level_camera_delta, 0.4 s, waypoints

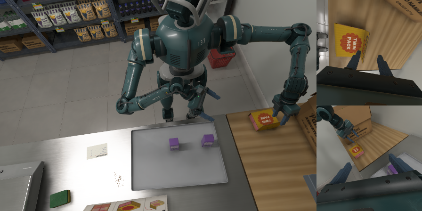R 188 721 350, 81 49 -33, -37 0 -93, 110. L 524 835 330, 7 94 -33, 18 -34 -92, 49. Base. Camera 977, -9 88 46, 99 10 0

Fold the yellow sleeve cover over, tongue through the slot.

R500500500 L500454500500500500521 B500500500
